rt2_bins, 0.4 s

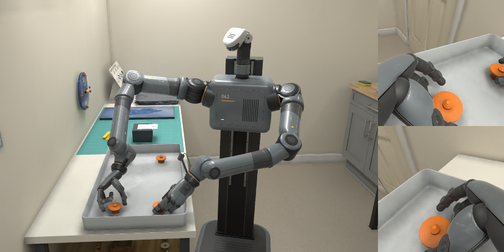R 603 -436 30, 50 44 -74, 57 -82 -10, 44, tips 17 5 124, 27 87 125, 6 44 75, -13 40 66. L 569 -256 35, -13 -68 -72, -99 8 11, 43, tips 17 -5 123, 27 -87 125, 6 -44 74, -13 -40 67. Base. Camera 1657 69 764, -92 -18 -34, -20 98 0

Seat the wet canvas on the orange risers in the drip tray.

0 128 130 143 129 131 125 137 128 127 128 128 130 128 128 128 128 128 128 128 129 138 160 132 148 155 105 128 137 128 129 119 128 128 128 128 128 128 128 128 128 128
